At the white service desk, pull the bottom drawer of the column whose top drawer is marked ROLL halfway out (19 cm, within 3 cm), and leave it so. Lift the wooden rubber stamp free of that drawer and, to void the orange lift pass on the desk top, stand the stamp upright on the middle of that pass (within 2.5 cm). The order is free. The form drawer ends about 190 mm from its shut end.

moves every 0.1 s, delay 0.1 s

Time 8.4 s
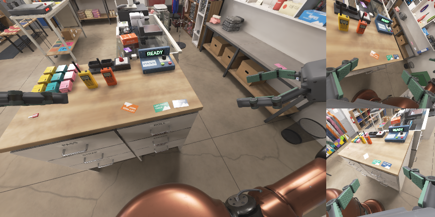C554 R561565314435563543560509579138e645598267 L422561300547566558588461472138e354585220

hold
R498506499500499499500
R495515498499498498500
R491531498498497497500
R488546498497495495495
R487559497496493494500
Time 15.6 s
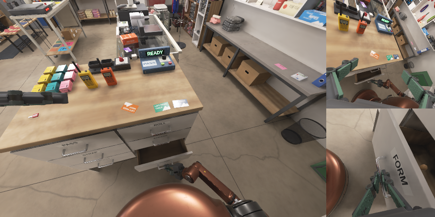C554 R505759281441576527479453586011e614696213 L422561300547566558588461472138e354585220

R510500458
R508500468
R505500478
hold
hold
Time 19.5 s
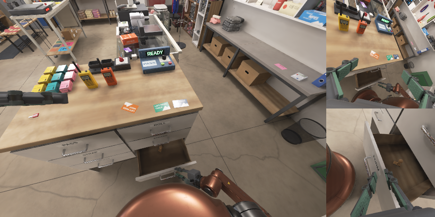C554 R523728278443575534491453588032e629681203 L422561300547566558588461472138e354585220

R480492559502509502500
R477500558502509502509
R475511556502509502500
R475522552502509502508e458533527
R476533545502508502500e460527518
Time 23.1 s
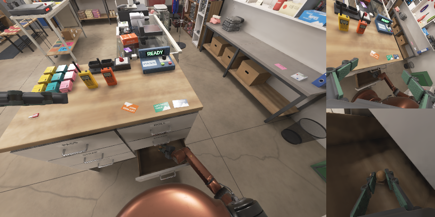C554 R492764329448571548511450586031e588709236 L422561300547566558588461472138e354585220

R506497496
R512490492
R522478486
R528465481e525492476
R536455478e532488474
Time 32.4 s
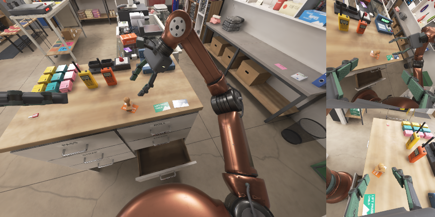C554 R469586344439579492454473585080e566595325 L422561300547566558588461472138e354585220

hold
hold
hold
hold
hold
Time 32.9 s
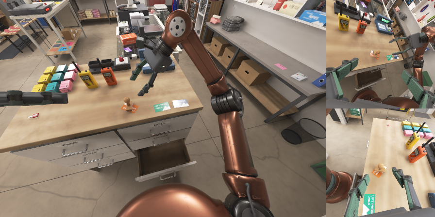C554 R469586344439579492454473585080e566595325 L422561300547566558588461472138e354585220

done
